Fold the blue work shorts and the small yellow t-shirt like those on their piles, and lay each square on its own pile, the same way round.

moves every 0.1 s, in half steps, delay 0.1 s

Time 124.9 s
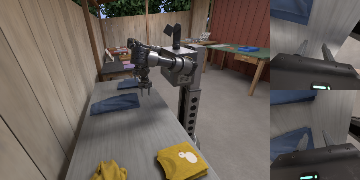C527 R499638571499600500598501520050e487544625 L512638489499600500598501520050e503542436

hold
hold
hold
L493502508
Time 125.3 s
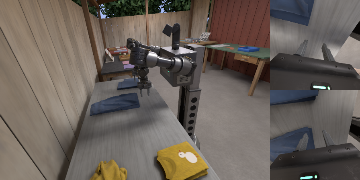C527 R497639571500600500598500520050e486544625 L511639489500600500598500520050e503542435

L482508517500500500497
L467514532500500500497
L456518545
L448524559
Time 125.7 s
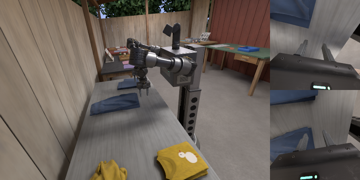C527 R497639570500600500598500520050e486544625 L508640493500600500598500520047e501543439

L442528565
L437532568
L436534570e483528574
L441534567500500500497
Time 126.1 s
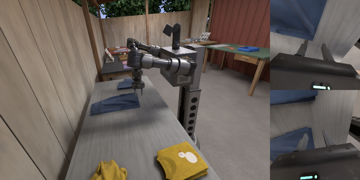C527 R497639571500600500598500520050e486544625 L496646506500600500598500520047e497550451

L447534563
L458534552501500503500
L470534541
L480536531
